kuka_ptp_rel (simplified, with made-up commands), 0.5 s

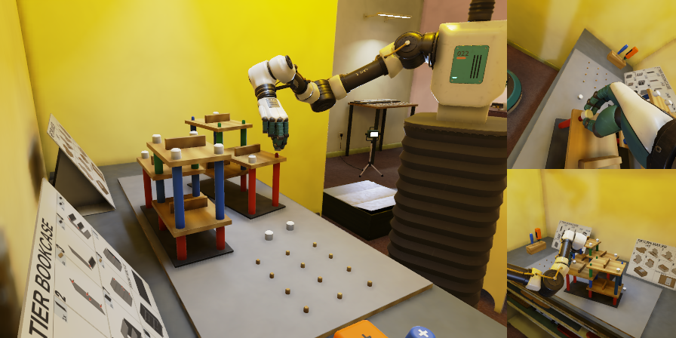R joints 21 56 94 86 -88 -46, 453 -431 221, 0 0 -100, 58 81 0, 12, tips 15 32 124, 25 59 126, 6 58 125, -10 43 56, -22 41 51. Torso joints 447. Base. Camera 1311 93 450, -78 -55 -30, -58 81 1

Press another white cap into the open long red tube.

PTP_REL {A1 -0.61, A2 0.75, A3 0.39, A4 0.13, A5 0.59, A6 -0.21}
GRIP(0.0)
